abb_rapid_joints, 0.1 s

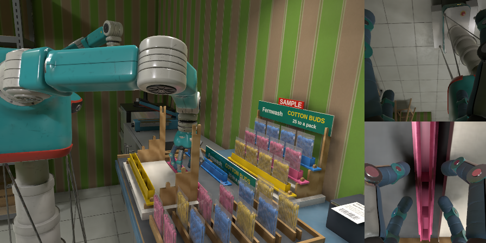R joints 84 63 -92 105 -88 69 108, 454 -266 58, 0 0 -100, -64 77 0, 51, tips 0 -32 123, 33 0 123, 0 32 124, -32 0 123. L joints 97 80 -58 122 -59 103 18, 332 269 322, 0 -1 -100, 62 -78 0, 126, tips 0 73 123, 73 0 123, 0 -73 123, -73 0 123. Torso joints 441. Base. Camera 108 -936 372, 43 88 -21, 90 -43 3
T_ROB_R: MoveAbsJ [84.1,62.7,-92.4,104.6,-88.1,69.2,108.2], vmax, fine, tool0;
T_ROB_R: g_MoveTo 51.0;
T_ROB_R: Set_thumb [0.0,-31.9,123.1];
T_ROB_R: Set_index [32.6,0.0,123.2];
T_ROB_R: Set_middle [0.0,32.5,123.6];
T_ROB_R: Set_ring [-32.5,0.0,123.3];
T_ROB_L: MoveAbsJ [96.7,80.1,-58.0,122.3,-59.1,102.6,17.6], vmax, fine, tool0;
T_ROB_L: g_MoveTo 126.1;
T_ROB_L: Set_thumb [0.0,72.7,123.1];
T_ROB_L: Set_index [72.8,0.0,123.1];
T_ROB_L: Set_middle [0.0,-72.8,123.1];
T_ROB_L: Set_ring [-72.8,0.0,123.1];
Set_torso [440.6];
Set_base [0.0,0.0,0.0];

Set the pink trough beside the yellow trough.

T_ROB_R: MoveAbsJ [82.6,61.7,-93.0,103.8,-89.5,67.8,108.0], vmax, fine, tool0;
T_ROB_R: g_MoveTo 27.3;
T_ROB_R: Set_thumb [0.0,-19.4,123.1];
T_ROB_R: Set_index [20.3,0.0,123.2];
T_ROB_R: Set_middle [0.0,19.1,123.6];
T_ROB_R: Set_ring [-19.6,0.0,123.3];
T_ROB_L: MoveAbsJ [96.7,80.1,-58.0,122.4,-59.1,102.6,17.6], vmax, fine, tool0;
Set_base [0.2,0.0,0.0];
